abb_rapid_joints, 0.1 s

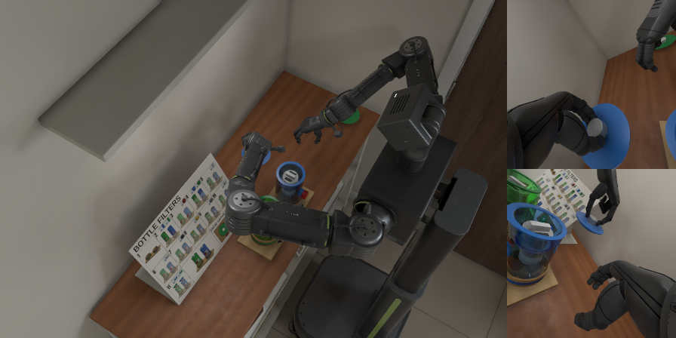R joints 79 70 -110 132 33 -43 61, 412 -188 183, 0 5 -100, 90 44 2, 48, tips 12 9 104, 20 69 105, 6 69 105, -8 33 55, -18 33 50. L joints 93 25 -110 98 66 -38 38, 529 -21 234, 1 0 -100, -66 75 -1, 23, tips 13 -21 104, 19 -57 105, 6 -56 105, -9 -36 47, -19 -35 43. Torso joints 840. Base. Camera 21 826 1704, 28 -45 -85, -85 -53 0
T_ROB_R: MoveAbsJ [79.3,69.7,-110.2,131.8,32.9,-43.3,60.6], vmax, fine, tool0;
T_ROB_R: g_MoveTo 47.8;
T_ROB_R: Set_thumb [12.4,8.8,104.4];
T_ROB_R: Set_index [20.2,68.9,104.8];
T_ROB_R: Set_middle [5.6,69.3,105.1];
T_ROB_R: Set_ring [-8.0,33.4,55.1];
T_ROB_R: Set_little [-18.2,33.0,49.5];
T_ROB_L: MoveAbsJ [93.1,25.0,-110.1,98.2,66.2,-38.4,38.3], vmax, fine, tool0;
T_ROB_L: g_MoveTo 23.2;
T_ROB_L: Set_thumb [13.1,-20.6,104.2];
T_ROB_L: Set_index [19.0,-56.8,104.9];
T_ROB_L: Set_middle [5.5,-55.9,104.8];
T_ROB_L: Set_ring [-8.9,-36.0,47.1];
T_ROB_L: Set_little [-18.6,-35.4,42.7];
Set_torso [840.3];
Set_base [0.0,0.0,0.0];

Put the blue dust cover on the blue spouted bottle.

T_ROB_R: MoveAbsJ [70.4,72.1,-108.5,128.5,19.7,-49.2,79.5], vmax, fine, tool0;
T_ROB_R: Set_index [20.2,69.1,104.8];
T_ROB_R: Set_ring [-8.1,33.4,55.1];
T_ROB_R: Set_little [-18.2,33.1,49.5];
T_ROB_L: MoveAbsJ [97.2,29.2,-109.0,113.4,65.1,-42.3,41.0], vmax, fine, tool0;
T_ROB_L: g_MoveTo 8.5;
T_ROB_L: Set_thumb [14.3,-38.0,99.3];
T_ROB_L: Set_index [17.8,-47.5,102.5];
T_ROB_L: Set_middle [5.5,-48.9,102.8];
T_ROB_L: Set_ring [-9.1,-36.2,47.0];
T_ROB_L: Set_little [-18.1,-34.6,42.4];
Set_base [-0.1,0.0,0.0];
